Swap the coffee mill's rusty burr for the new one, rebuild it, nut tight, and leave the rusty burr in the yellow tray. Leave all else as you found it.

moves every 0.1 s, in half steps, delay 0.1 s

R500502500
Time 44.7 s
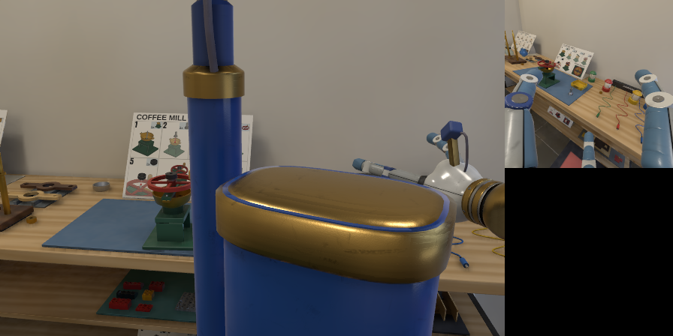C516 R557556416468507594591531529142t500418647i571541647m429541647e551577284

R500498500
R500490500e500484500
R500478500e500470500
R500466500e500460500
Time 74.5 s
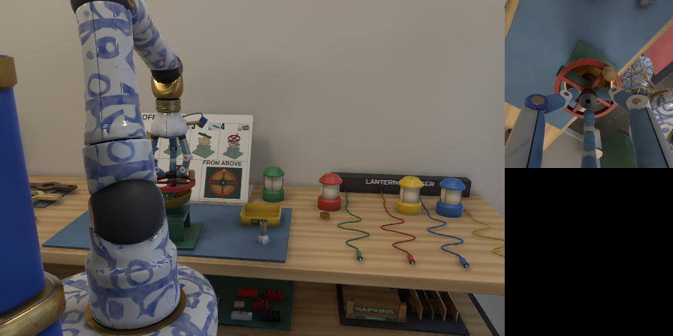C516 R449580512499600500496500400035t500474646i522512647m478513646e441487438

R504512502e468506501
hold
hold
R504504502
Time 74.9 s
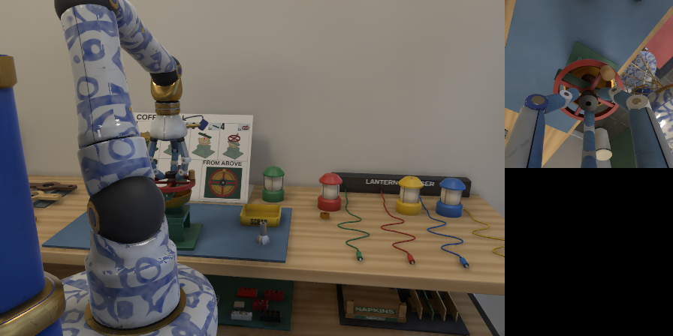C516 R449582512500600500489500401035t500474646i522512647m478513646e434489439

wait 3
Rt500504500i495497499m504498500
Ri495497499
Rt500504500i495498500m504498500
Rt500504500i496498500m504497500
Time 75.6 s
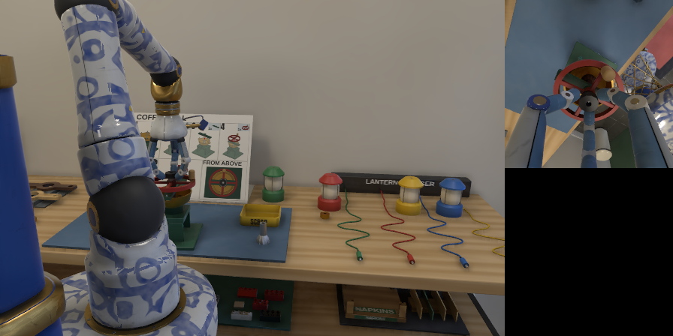C516 R449582512500600500489500401029t500477646i519511646m481512646e434489439

Rt500504500i501501500m501499500
Rt500503499i495497498m504497498
Rt500509496i487492493m513493493
Rt500511494i483491491m516491491
R504502500500486502500m515491492
R502502500500462502500t500510495i485493492
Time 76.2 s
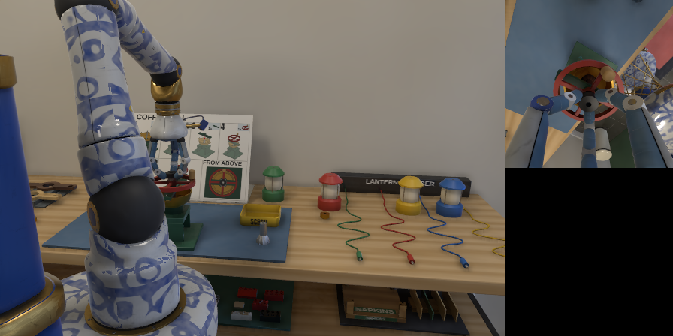C516 R449582512500600500491500400023t500480646i517509646m483510646e434489439

R502502500500434500500i486493493
R502500502500408500500t500511495i485492492m516492492
R502500500500394500500t500513494i483491491m518491490
R502500500500388502500t500515493i481490489m520490489
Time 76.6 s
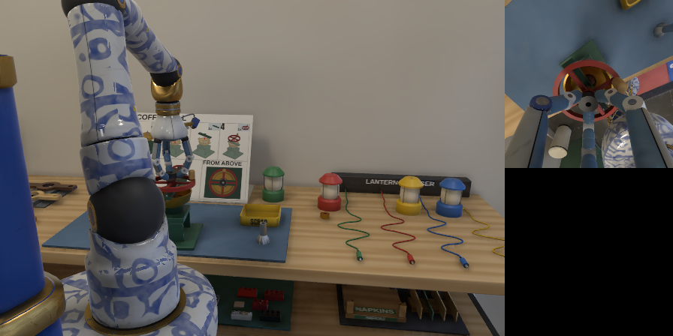C516 R449582512500600500546500411023t500480646i517509646m483510646e437488439

R502500500500386502500i480489489m521489488
R502500500500388502500
R502500500500388502500
R504500500500390500500
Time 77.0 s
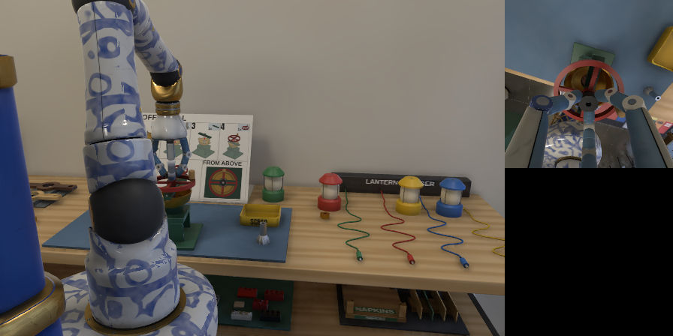C516 R449582512500600500597500476022t500481646i517509646m483510646e442487439

R504500498500388500500
R504500498500388502500
R504498500500390502500
R504498500500388502500e498500498
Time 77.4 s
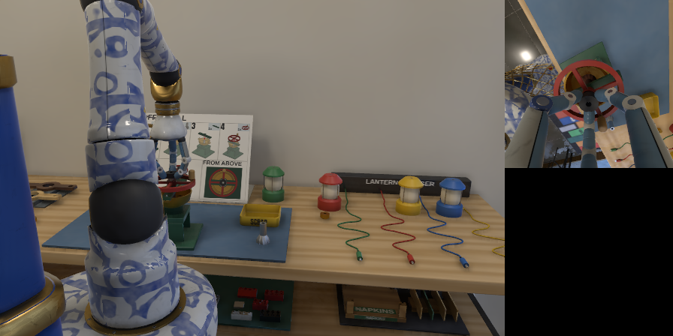C516 R449582512500600500582500558022t500481646i517509646m484510646e445487439

R504500500500388502500
R504498500500388502500
R504498500500390500500
R504498500500390500500i479490488
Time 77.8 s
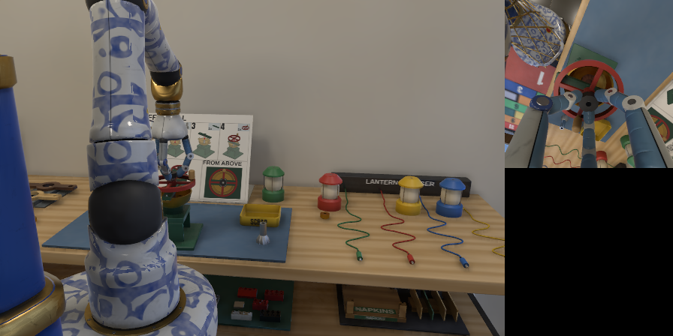C516 R449582512500600500510500600022t500480646i517509646m483510646e447487439

R504498500500390502500
R506498500500388502500
R506498500502388500500
R504498500502388500500
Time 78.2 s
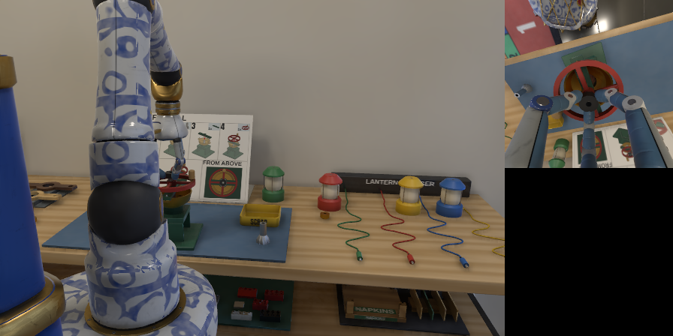C516 R449582512500600500432500573022t500481646i517509646m483510646e450487438

R504498500500390500500
R504498502500388500500
R504496502500388502500
R504496500500388502500e496500500
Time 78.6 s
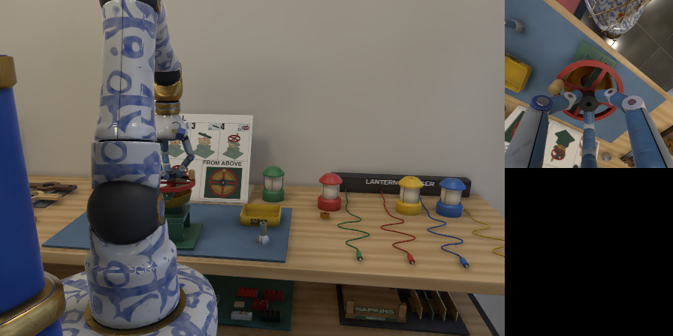C516 R449582512500600500400500497022t500481646i517509646m483510646e453486438

R504496502502388500500
R504496502502390500500
R504496500502390502500
R502496500502388502500
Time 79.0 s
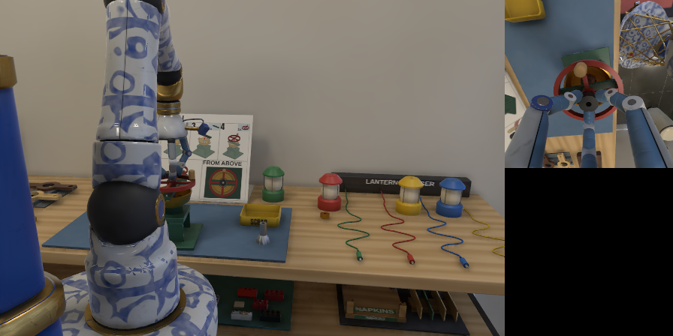C516 R449582512500600500436500423022t500481646i516509646m483510646e454487438

R502496500502404500500
R502496500500436500500
R502498500500456500500e514502503
R504504500500468502500e536506507
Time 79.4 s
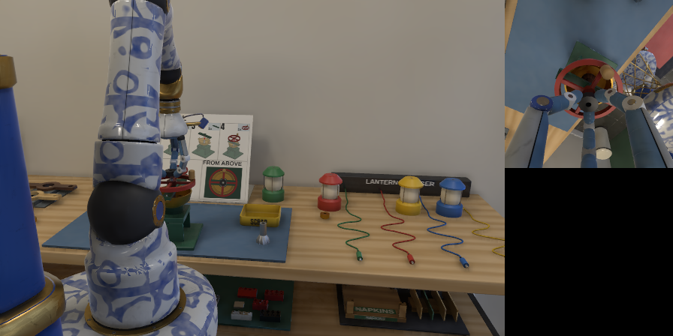C516 R449581512500600500494500400022t500481646i516509646m483510646e456486438

R504502500500482502500
Ri480491489m520489488
Rt500510495i486494493m515492492
hold
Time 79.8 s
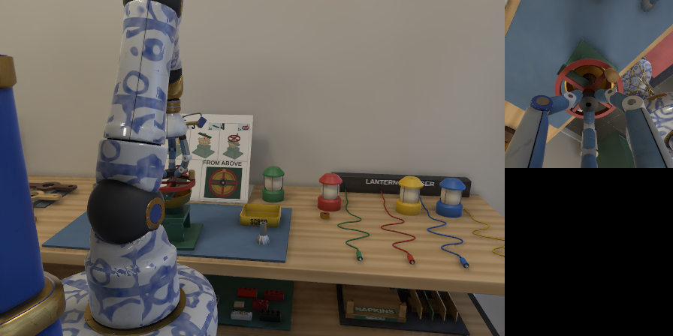C516 R449581512500600500504500400022t500481646i516509646m483510646e462487438

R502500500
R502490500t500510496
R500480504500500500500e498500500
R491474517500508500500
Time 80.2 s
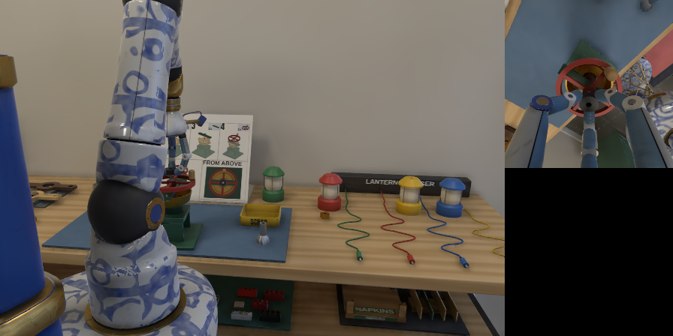C516 R449579512500600500504500400022t500481645i517509646m483511646e462487438

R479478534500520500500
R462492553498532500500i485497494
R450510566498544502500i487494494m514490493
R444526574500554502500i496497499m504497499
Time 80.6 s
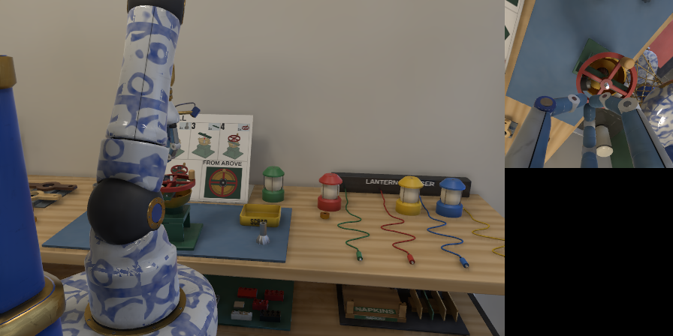C516 R442575521500600499486499401001t500489642i506505641m493504641e462489443

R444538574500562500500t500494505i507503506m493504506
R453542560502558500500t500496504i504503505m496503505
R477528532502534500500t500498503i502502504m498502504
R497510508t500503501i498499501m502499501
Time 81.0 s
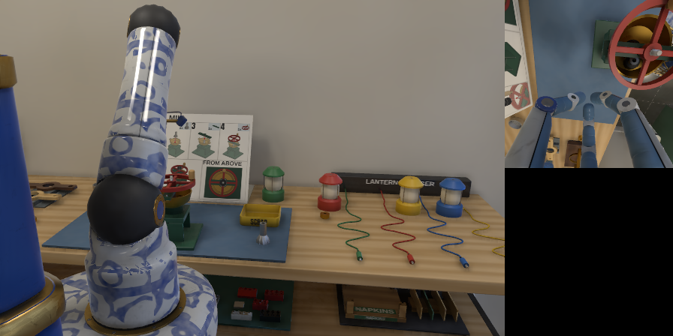C516 R431582535500600499448499415010t500486646i510506646m489506646e457499459

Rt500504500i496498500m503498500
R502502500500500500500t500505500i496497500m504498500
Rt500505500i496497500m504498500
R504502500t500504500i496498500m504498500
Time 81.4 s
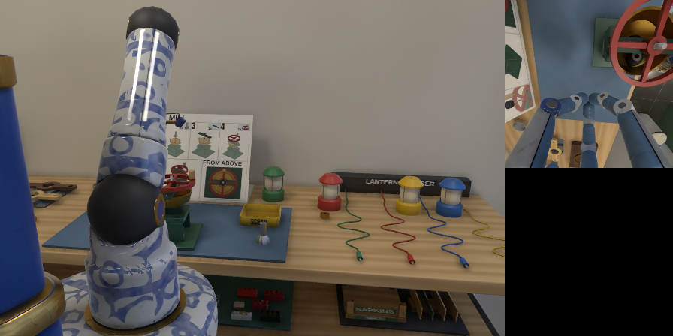C516 R430582535500600500446500416002t500490646i507504647m492504647e456500460

Rt500494500i506504500m495503500
R504498500t500488500i511506499m490506500
R504494500t500484500i515509499m485509500
R504490500t500483500i517510500m483510500
